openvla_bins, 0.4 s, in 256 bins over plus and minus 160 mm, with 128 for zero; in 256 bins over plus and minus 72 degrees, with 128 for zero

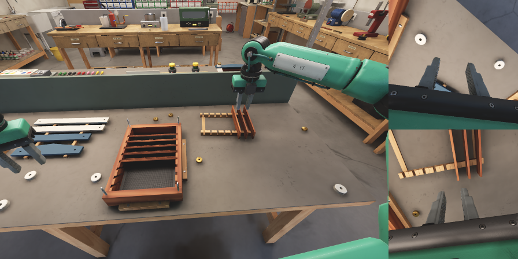R 195 -95 646, 1 73 68, 100 0 -1, 26. L -446 91 433, 1 74 67, -87 34 -36, 45. Base. Head -10 42. Camera 542, 0 -74 -67

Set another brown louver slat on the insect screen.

135 156 174 128 128 128 60 128 128 128 128 128 128 104 128 128 128 128 128
